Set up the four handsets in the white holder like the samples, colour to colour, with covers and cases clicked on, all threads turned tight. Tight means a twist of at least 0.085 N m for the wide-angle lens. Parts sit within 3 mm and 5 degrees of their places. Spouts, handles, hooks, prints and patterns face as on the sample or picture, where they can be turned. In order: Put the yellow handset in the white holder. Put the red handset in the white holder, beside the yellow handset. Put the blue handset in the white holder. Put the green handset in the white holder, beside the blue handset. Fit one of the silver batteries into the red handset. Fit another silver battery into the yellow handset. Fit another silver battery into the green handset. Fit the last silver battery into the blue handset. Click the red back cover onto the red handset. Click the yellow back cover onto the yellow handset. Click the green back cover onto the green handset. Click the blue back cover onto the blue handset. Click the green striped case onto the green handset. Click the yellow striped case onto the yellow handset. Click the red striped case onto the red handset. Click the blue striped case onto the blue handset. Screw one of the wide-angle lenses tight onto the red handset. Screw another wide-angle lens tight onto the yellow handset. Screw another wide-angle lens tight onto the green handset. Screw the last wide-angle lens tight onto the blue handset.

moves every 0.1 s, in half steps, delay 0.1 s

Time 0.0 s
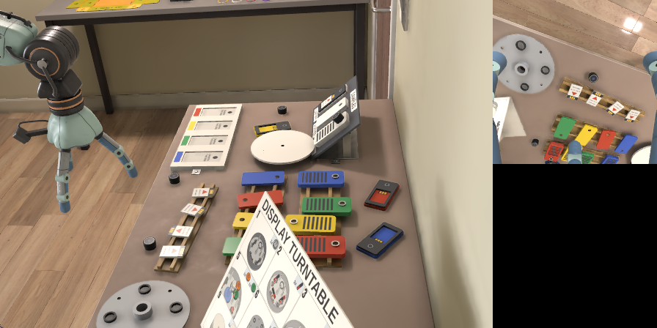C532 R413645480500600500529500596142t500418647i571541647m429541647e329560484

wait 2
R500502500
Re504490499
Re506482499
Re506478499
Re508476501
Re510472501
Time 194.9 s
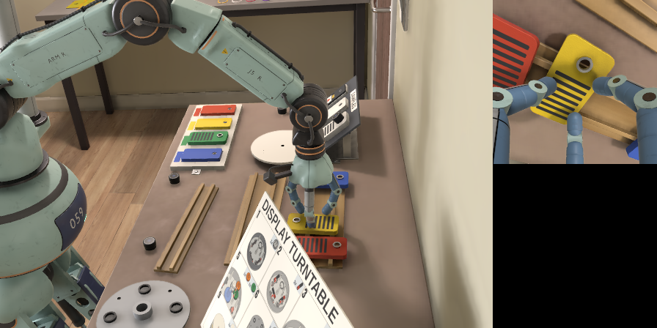C532 R518691503500600500519500598043t500470647i526515647m475515646e449576507

R500496500
hold
hold
R500486502t500488500i511506500m489506500
R502472504t500477500i520512500m480512500
R502472506
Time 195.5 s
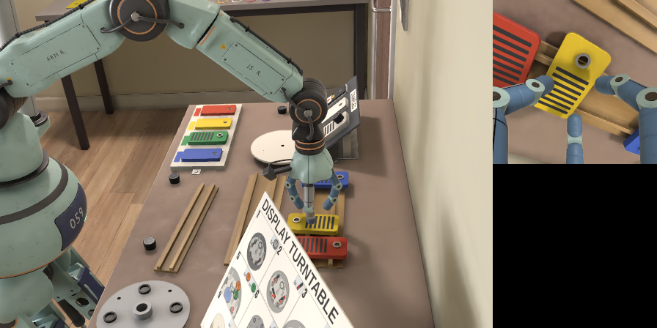C532 R518688504500600500519500598049t500467647i528516647m472516647e448574507

R502478510
R502488508
Rm498501500
hold
hold
R500520498
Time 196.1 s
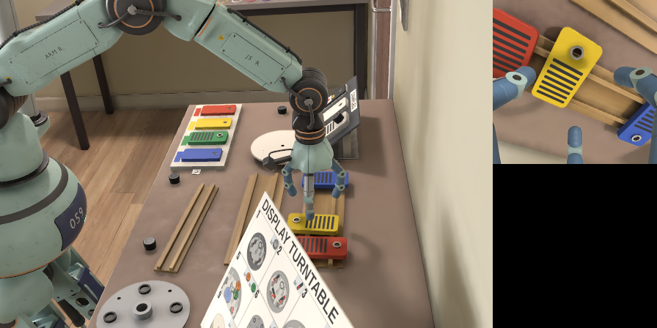C532 R519683505500600500519500598089t500447647i545526647m455526647e447572508

R500538498
R500542500
R500536500
R500528500
R500522500
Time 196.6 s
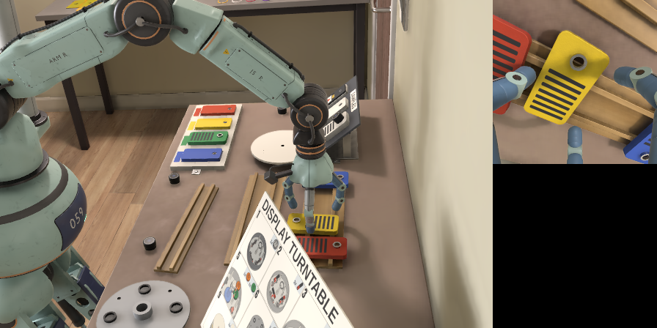C532 R519692505500600500519500598089t500447647i545526647m455526647e449577508

hold
R500504500
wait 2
Rt500506500i495497500m505497500
Rt500512500i490494500m510494500
Rt500512500i490494500m510494500
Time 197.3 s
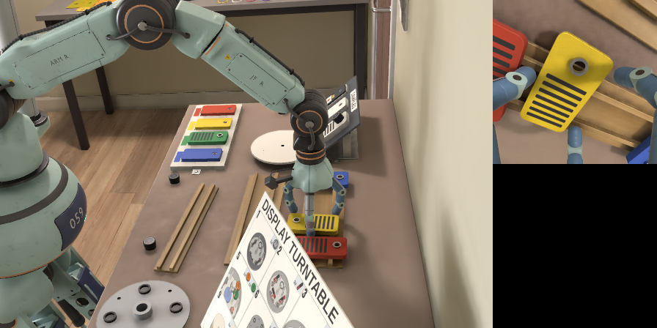C532 R518695505500600500519500598089t500447647i545526647m455526647e450579508

Rt500504500m510494500
Rt500501500i499498500m501499500
Rt500506499i496496499m503497499
Rt500510498i493494498m505495498
hold
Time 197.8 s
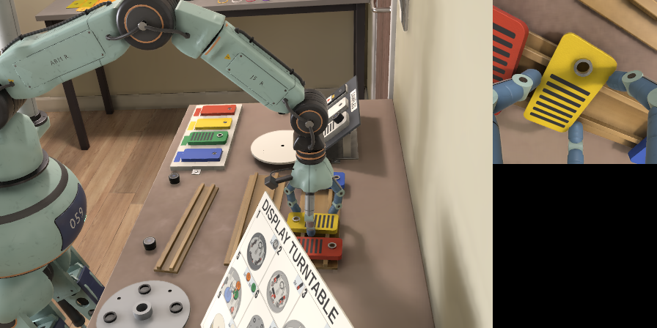C532 R518695505500600500519500598074t500453647i538523647m462523647e450579508

Ri494493499m506494499
hold
hold
R500478500t500508499i497493499m503494499
R498458504498504500500t500507499i498494499m502495499
R487446525498522500500i499494500m501495500
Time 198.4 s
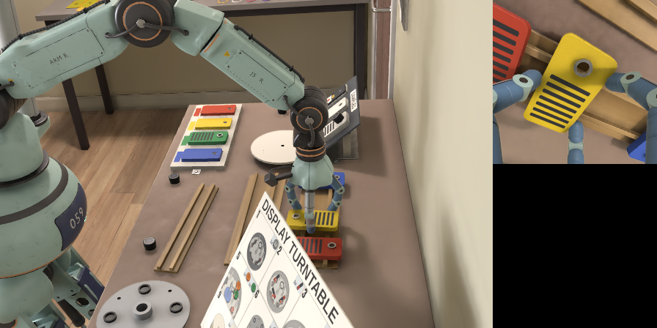C532 R519691505500600500519500598071t500454647i536522646m464522646e450578508

R474446551500540500500t500507499m500495500
R465450571500554500500i499495500
R459460580500562502500t500507499
R454476584500564502500
R454490590502566500500
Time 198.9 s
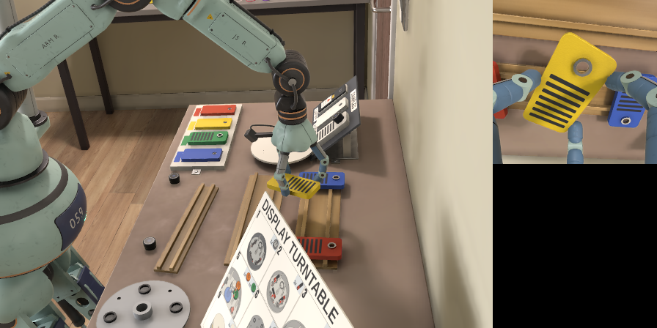C532 R510679522500600499560501580072t500453647i537522647m463522646e443563515

R454496590502568500500m500496500
R454498590500568502500
R452500590500566502500
R452500592502566500500
R452500592502566500500
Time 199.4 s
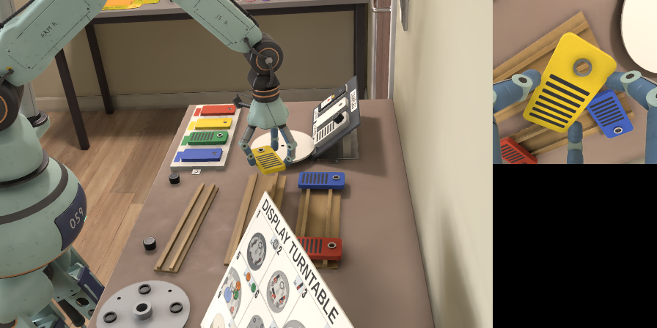C532 R496678547500600499596500528073t500453647i537522647m463522647e436556528

R454500590500566502500
R452500590500566502500
R452500592502568500500t500506499i500496499
R452500590502566500500
R454500590500566500500
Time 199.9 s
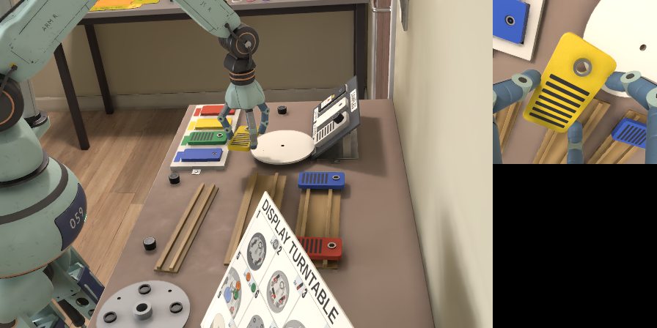C532 R483678572500600500594500466073t500453647i537522646m463522647e430554541

R454500592500566500500
R452500592502566500500
R452500590502566500500
R454502588500566502500
R454512586500566502500
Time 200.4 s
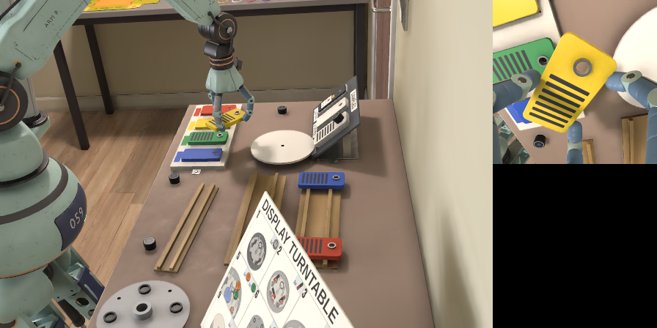C532 R470678597500600500556500417073t500453646i537522646m463522647e424554554

R456524586502566500500
R458534582502566500500
R461540576500562500500
R467534559500548500500
R478524541502534500500
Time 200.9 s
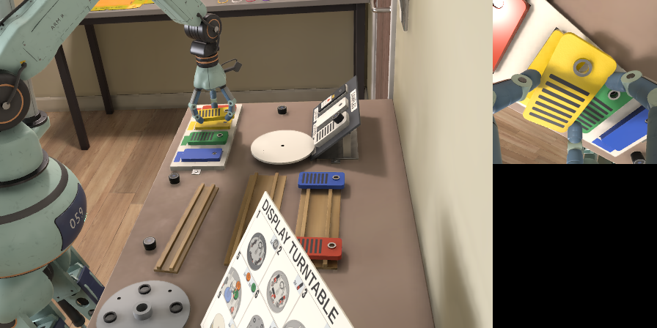C532 R458686619500600499500499400073t500453646i537522646m463522647e420562568

R489512520502518500500
hold
R500500500
hold
R500502500
R500510498
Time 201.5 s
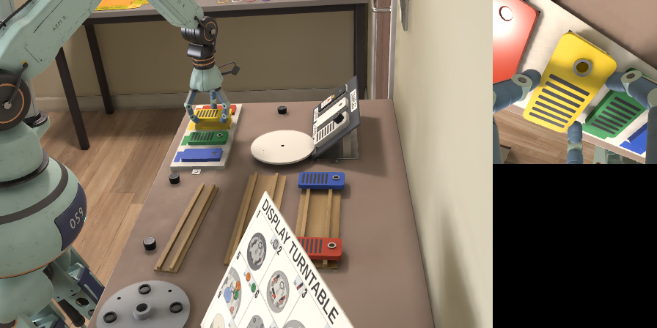C532 R456688623500600500489500401073t500453646i537522646m463522647e419566572

R502520498500500498500
R502522498
R500518500
R500514500
R500512500
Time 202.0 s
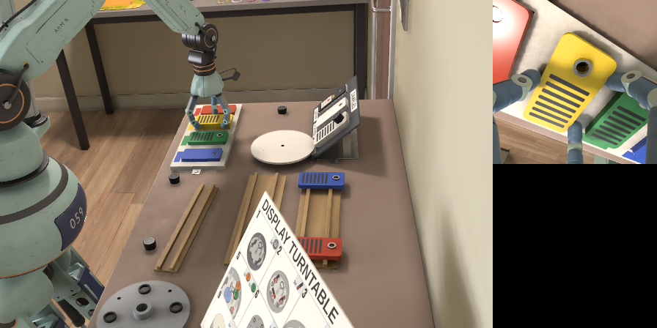C532 R456693623500600500489500401073t500453646i537522646m463522647e420568573

R500508500
R500504500
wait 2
Rt500505500i500497500m500497500
Rt500502500i500499500m500499500
Rt500499500i501501500m499501500
Rt500497500i503502500m497502500
Rt500496500i504502500m495502500
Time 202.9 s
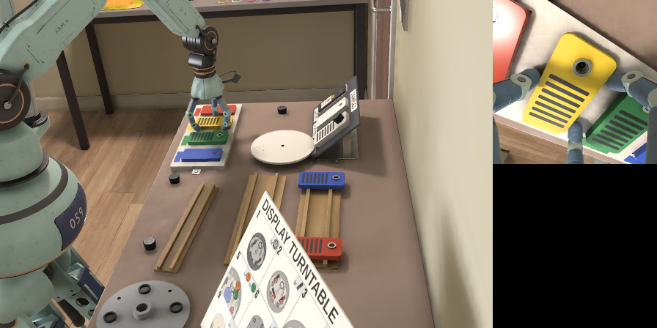C532 R456694623500600500489500401075t500452647i537523646m462523647e420569574

hold
Rt500499500i504502500m496502500
Rt500501500
R500498500i503501500
R500490500
R500482500
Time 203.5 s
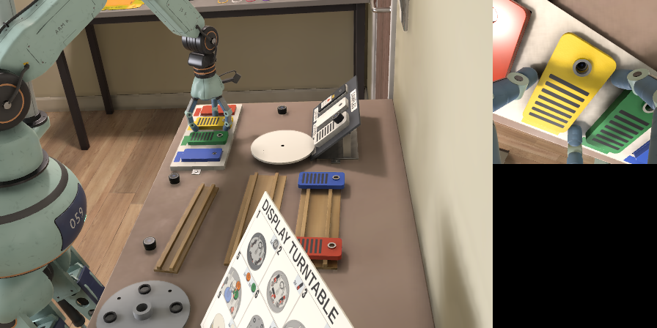C532 R456694623500600500489500401084t500449647i542526646m457525647e420569573

R500482500
R500486502t500506500i495496501m505497500
R500492502t500512500i490493501m510494500
R500496502t500512500i490494500m510494500
R500498502t500512500i489494500m510494500
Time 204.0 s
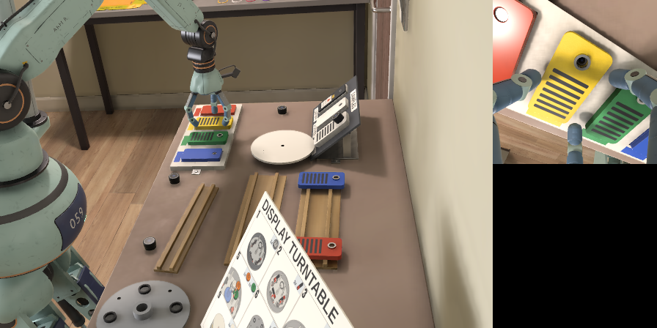C532 R456690623501600500489500401074t500455647i539522647m461523647e420567573

Rt500505500i496498500m504498500
R502500502t500509498i488493497m512493497
Rt500505500i496498500m504498500
R500500502i497498500m503498500
R500500502t500510497i488493496m512493496
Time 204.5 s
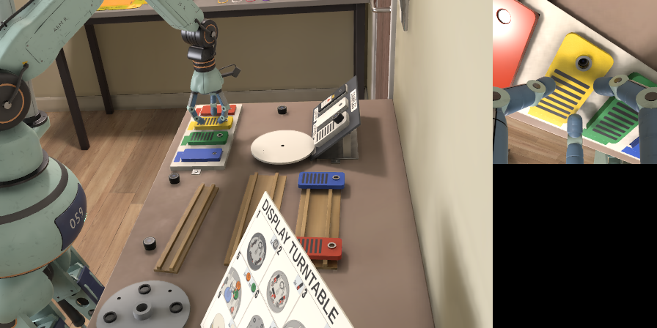C532 R456690623500600500489500401046t500469646i526515646m473515646e420567573

R500502502t500499500i500500501m501500500
R500502502500502502500t500497501i503502501
R500502504
R502502502500500500500
R500502502
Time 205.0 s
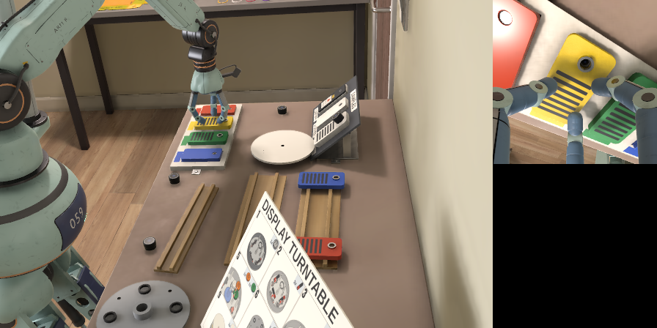C532 R456690624500600500488500401041t500471646i524514646m476514646e420568573

R500502502
R500506502
R500512500
R500516500
R500520498
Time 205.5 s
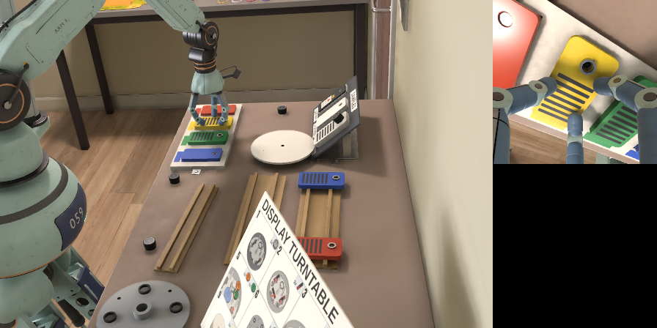C532 R456692624500600500488500401044t500470647i526515646m475515646e420569574

R500528498m499500501
R500532498i500499501
R500534500t500502500i498498500m501499500
R500536500t500506499i494496499m506496499
R500536498t500509498i489493497m511493497
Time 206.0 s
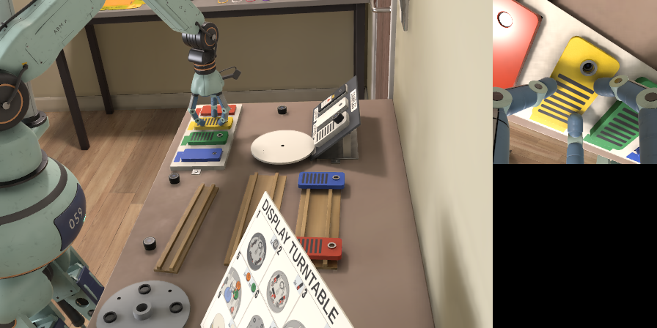C532 R456692625500600501488501401044t500471646i526516645m474516645e420569574

Rt500511497i487491496m513491496
R500528496t500505499i495495499m506496499
R500516492t500492502i509504503m491504503
R498500490t500485503i518510504m482510504
R500486494t500484503i519511504m481511504
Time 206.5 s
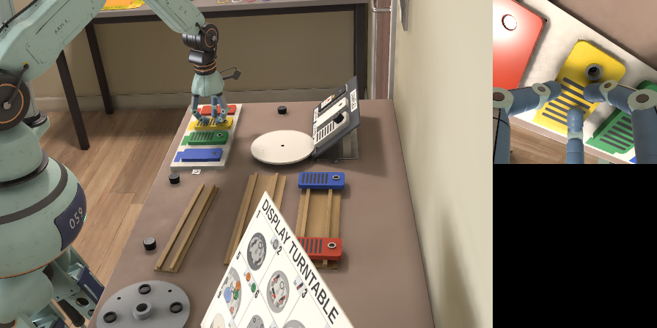C532 R456693626501600502488503401025t500476643i516510642m484510642e420569574

R500474500t500487502i517510503m483510503
R500468500t500496501i507504501m493504501
R500474500t500501500i501501500m499500500
R500484500t500502500i498499500m502499500
hold
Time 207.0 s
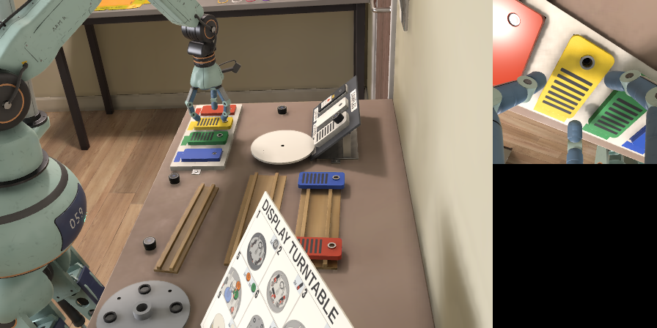C532 R456687624500600500488500401068t500459647i537521647m463521647e419566572

hold
hold
R507490482t500494500i504502500m496502500
R516480463t500485500i512507500m488507500
R525472441
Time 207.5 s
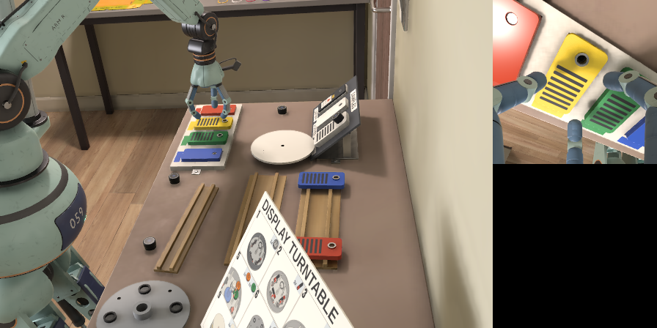C532 R457684622500600500488500401070t500457647i537521647m463521647e419564571

R531470421
R538474412
R540482408
R540492404
R540498402
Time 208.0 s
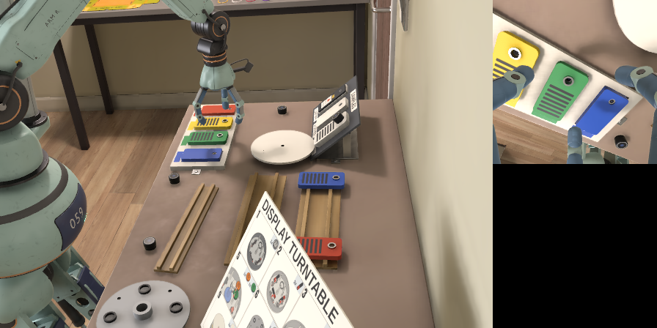C532 R467678599500600501488501401093t500445647i547527647m453527647e422555558

R540500402
R540500402
R540500404
R540500404
R542500404
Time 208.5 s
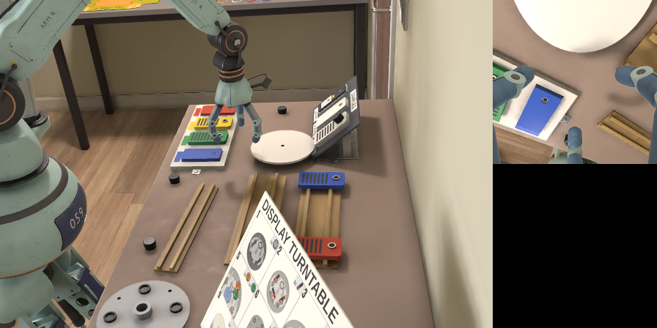C532 R478678572500600501488501401093t500445647i547527647m453527647e427552543

R542500402
R540500404
R540500404
R540502404
R540502404
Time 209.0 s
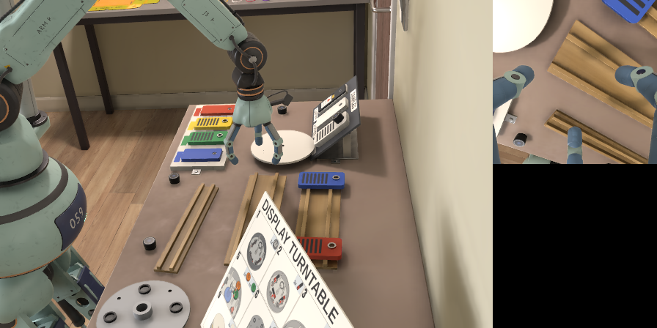C532 R489678548500600501488501401093t500445647i547527647m453527647e433552530

R540500404
R540500404
R540500404
R542500404500502498500
R540500402
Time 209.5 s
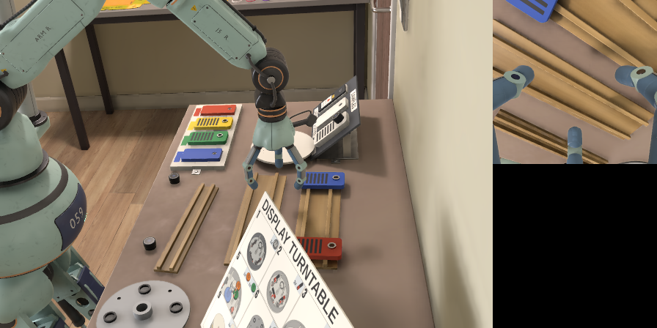C532 R502678519499600501488500401093t500445647i547527647m453527647e438556516

R540500402
R540502404498500500500
R540506404
R538514408
R536520413
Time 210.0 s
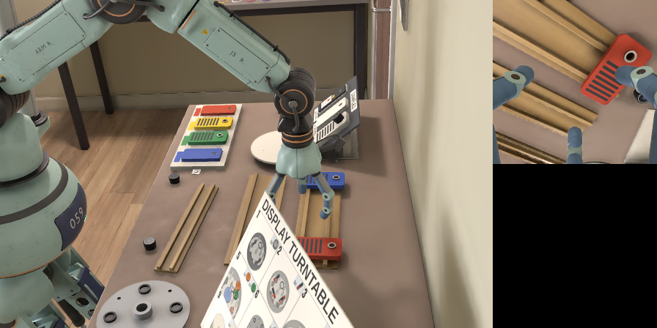C532 R513679492500600501487500401093t500445647i547527647m453527647e443565503

R529522433
R520520455
R509512478
R502504494
hold
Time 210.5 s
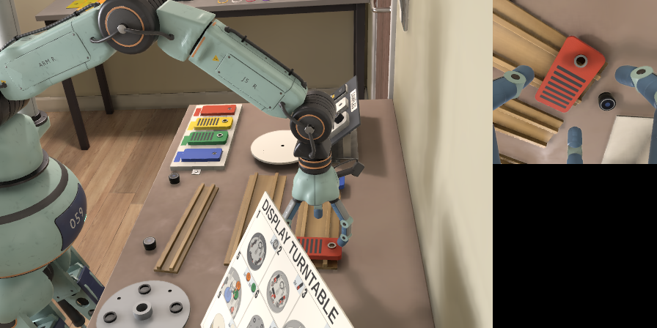C532 R519683479500600500487500401093t500445647i547527647m453527647e447575494

hold
hold
R496514498500502500500
R492528498
R490538498500502500500
R492540498500504500500
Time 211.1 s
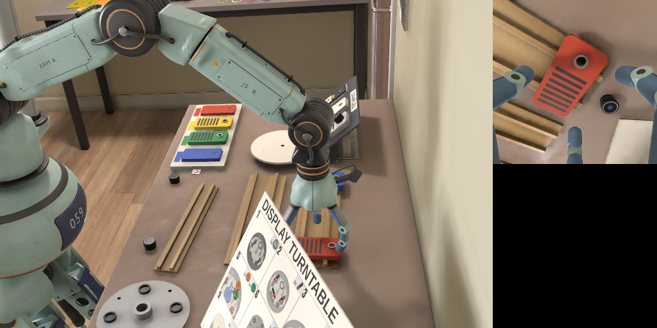C532 R518687479500600500486500401093t500445647i547527647m453527647e447576494

R494536500
R500526500
R500514500
hold
hold
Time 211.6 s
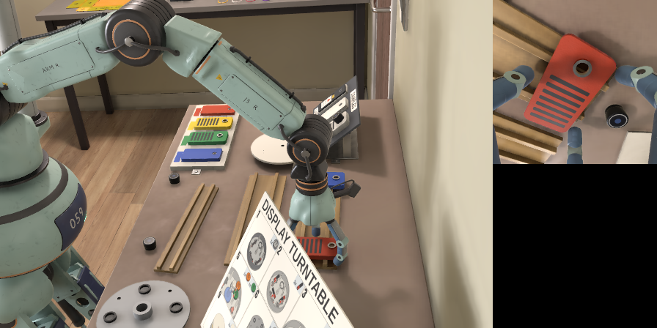C532 R517694479499600500484500401093t500445647i547527647m453527647e449581493

Rt500506500i495497500m504497500
Rt500512500i490494500m510494500
Rt500511500i490494500
Rt500512500i490494500m510494500
Rt500499499i501500499m510494499
Rt500503499i497497499m503497499
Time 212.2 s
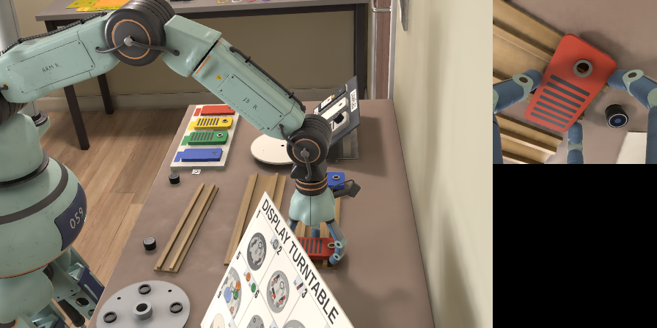C532 R517694478500600500484500401075t500454647i538523647m461523647e449581493

Rt500508498i493493498m504495498
Rt500510499m502496499
Rt500511499i493494499m504495499
Rt500509499i495494499m504494499
hold
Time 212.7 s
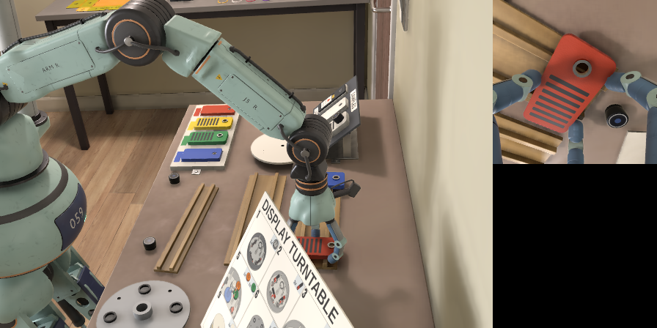C532 R517694478500600500484500401071t500454647i535522646m464522646e449581493

Ri496493499
hold
R500498500i497493499m502494499
R500480502t500508499i498493499m501494499
R498460506t500507499i499494500m500495500
R489448530
R482444555t500507499i499495500m500496500
R475448577
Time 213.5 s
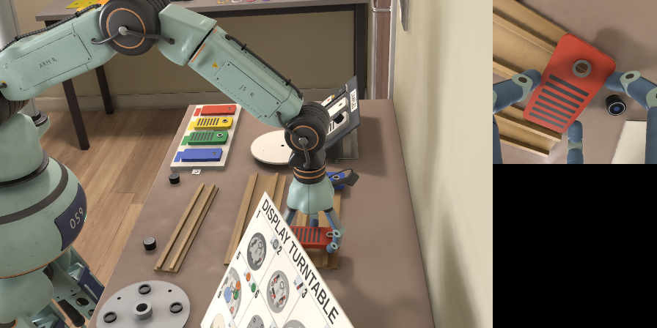C532 R516687481500600500484500401072t500453647i536522647m464522647e446574495

R470462591500498500500
R468476597
R466488599i499496499
R466496601t500506499
R466500601
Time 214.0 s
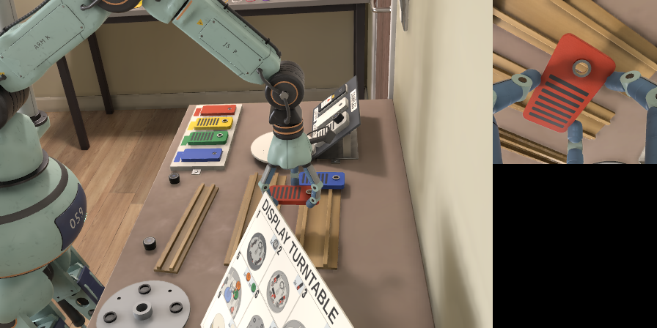C532 R507678506500600500485500401072t500453647i536522647m463522647e440560508

R466500601
R468498601
R466500601
R466500601502498502500
R466500601
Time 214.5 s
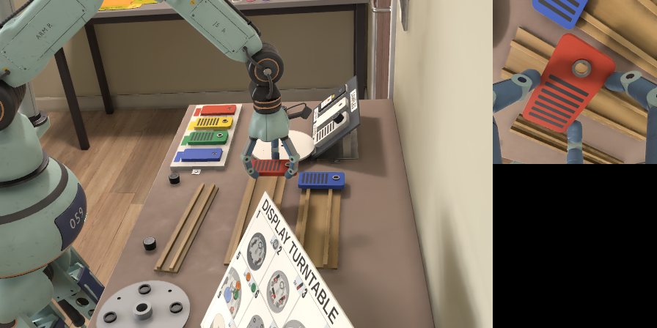C532 R498678531500600500485500401072t500453647i536522646m463521647e436555522

R466500601i500496500m500497500
R466500601500500500500
R466500599
R466500601
R466500601502498500500
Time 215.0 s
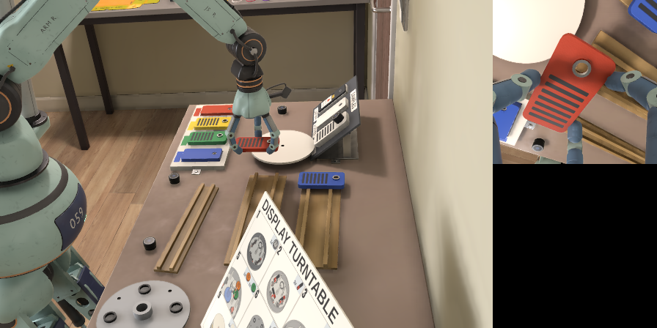C532 R487678561500600500486500401072t500453647i537522646m463521647e432553537

R466500603
R466500601
R466500601
R466500601
R466500601500498500500
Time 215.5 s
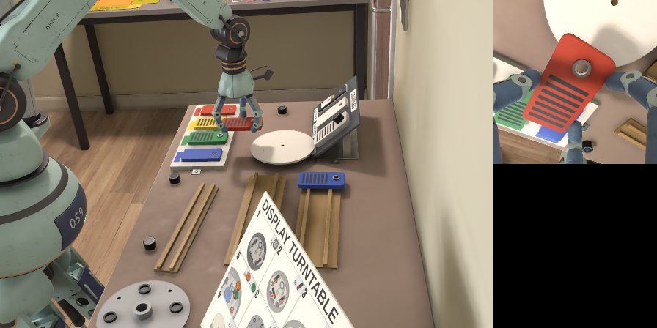C532 R478678589500600500487500401072t500453647i537522646m463521647e427556551

R466500601
R466502603
R466506601
R466514599
R466522597
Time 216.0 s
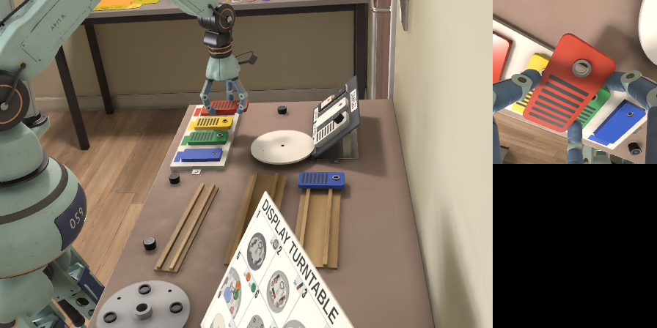C532 R468678617500600499488499401072t500453647i537522646m463521647e422563566

R468530593502498500500
R470536585
R477534565
R486526545
R493512524
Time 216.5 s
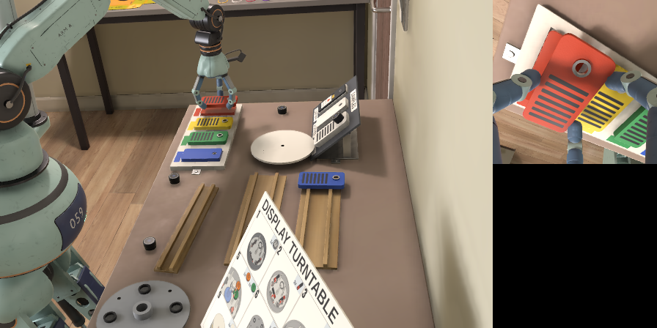C532 R459686641500600500489500401072t500453647i537522646m463521647e419577580

hold
hold
hold
R500512500
R500522498502500502500
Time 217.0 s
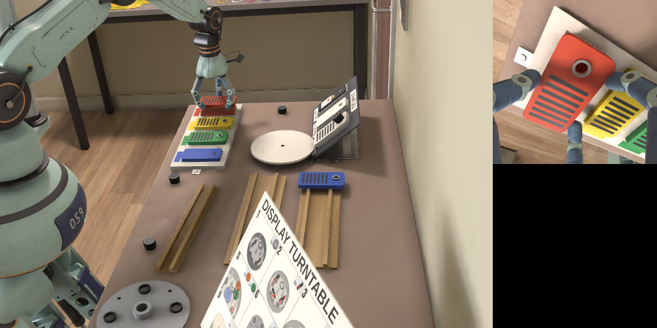C532 R459688644500600500489500401072t500453647i537522646m463521647e418579582

R500522498
R500516500
R500516500
R500514500
R502508500
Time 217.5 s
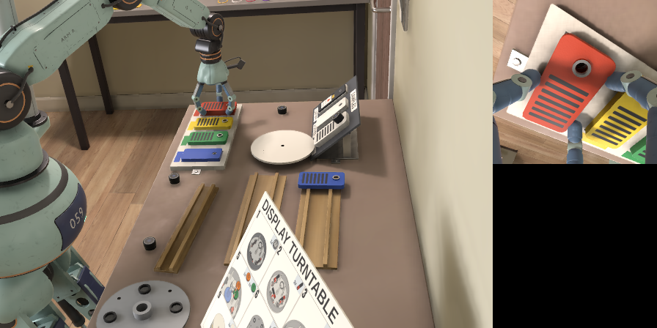C532 R458693644499600501489501401072t500453647i537522646m463521647e419583583

hold
R500500500
hold
Rt500505500i499497500m500498500
Rt500502500i500499500m500499500
Rt500499500i501501500m499500500
Rt500497500i503502500m497502500
Rt500495500i505502500m495502500
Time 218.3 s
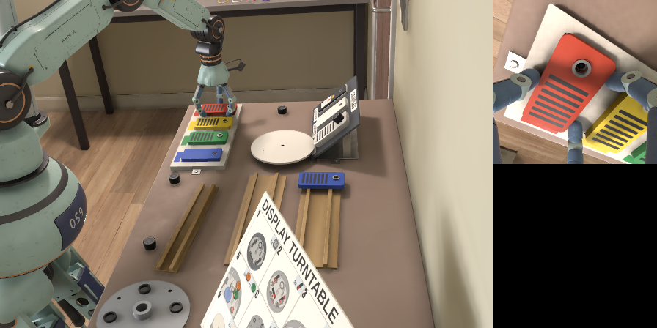C532 R459694644499600501489501401074t500452647i537523646m463522647e419583583

Rm496502500
Rt500500499i504502500m496502500
Rt500502500i503501500
R500498500m498501500
R500490500
R500482500
